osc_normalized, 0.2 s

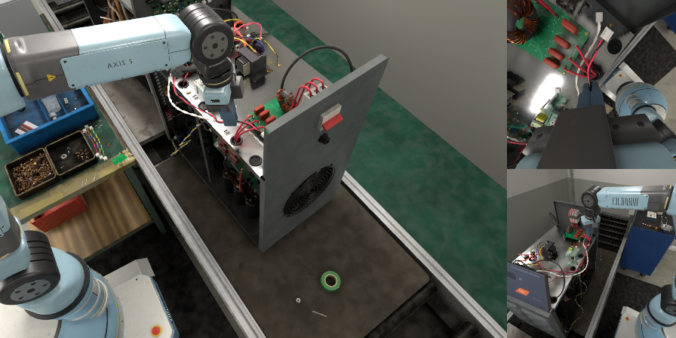R 735 -30 559, 11 -9 -99, -61 -79 1, 5. Camera 514 -516 1184, 27 46 -84, 86 -51 -1

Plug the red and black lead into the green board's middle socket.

[0.000, -0.002, -0.073, 0.000, 0.000, 0.000, 0.91]
